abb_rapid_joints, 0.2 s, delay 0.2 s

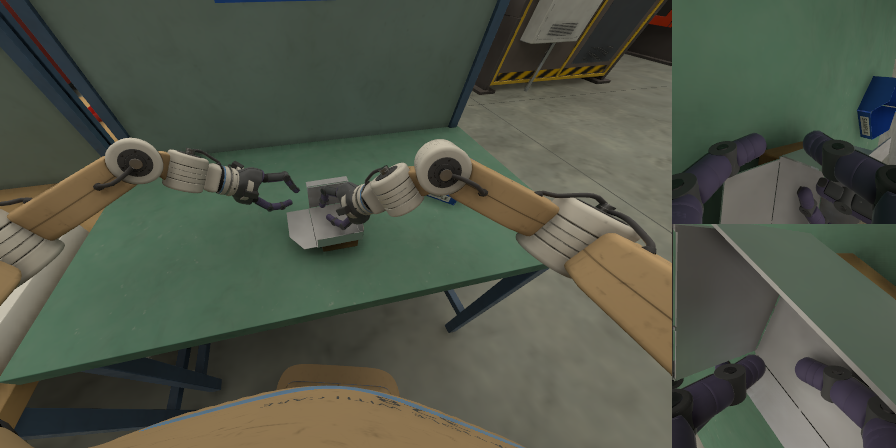R joints 70 11 -67 91 -60 -34 -80, 486 47 64, 44 54 -72, -52 -50 -69, 19, tips 0 -21 146, 0 15 146. L joints 63 43 -57 92 -52 -3 -113, 528 147 73, 42 -67 -61, 33 -52 79, 24, tips 0 21 146, 0 -20 147. Torso joints 462. Base. Head 3 50. Camera 100 6 477, 64 3 -77, 5 -100 0
T_ROB_R: MoveAbsJ [70.3,11.1,-67.5,90.7,-60.4,-34.3,-80.3], vmax, fine, tool0;
T_ROB_R: g_MoveTo 19.1;
T_ROB_R: Set_thumb [0.0,-20.6,145.7];
T_ROB_R: Set_index [0.0,15.1,146.0];
T_ROB_L: MoveAbsJ [63.1,42.9,-57.4,92.0,-52.4,-2.8,-113.3], vmax, fine, tool0;
T_ROB_L: g_MoveTo 23.9;
T_ROB_L: Set_thumb [0.0,20.9,145.7];
T_ROB_L: Set_index [0.0,-19.6,146.7];
Set_torso [462.5];
Set_base [0.0,0.0,0.0];
Set_head [3.0,49.9];

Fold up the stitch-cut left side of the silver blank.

T_ROB_R: MoveAbsJ [68.6,12.0,-68.5,91.0,-58.1,-34.7,-82.4], vmax, fine, tool0;
T_ROB_R: g_MoveTo 68.0;
T_ROB_R: Set_thumb [0.0,-21.1,145.7];
T_ROB_R: Set_index [0.0,63.8,146.4];
T_ROB_L: MoveAbsJ [58.1,44.5,-58.0,99.8,-49.5,-11.4,-108.7], vmax, fine, tool0;
T_ROB_L: g_MoveTo 24.4;
T_ROB_L: Set_thumb [0.0,21.0,145.7];
T_ROB_L: Set_index [0.0,-19.2,146.5];
Set_base [0.2,0.1,0.0];
